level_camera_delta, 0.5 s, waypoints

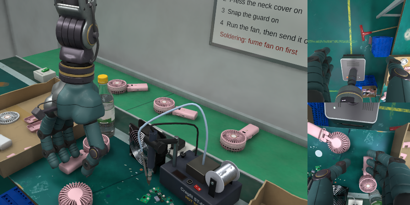R -197 547 667, -8 99 -11, -81 0 58, 58, tips 0 -45 232, 37 41 235, 0 42 235, -37 41 235. L -961 303 736, 0 100 0, 67 0 75, 202, tips 0 120 232, 37 -117 234, 0 -117 234, -37 -117 234. Camera 607, 1 48 88, 100 -3 0

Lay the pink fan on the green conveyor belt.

R482495545511500491499t500500500i500500500m500500500r500501500 L500501500500500500500
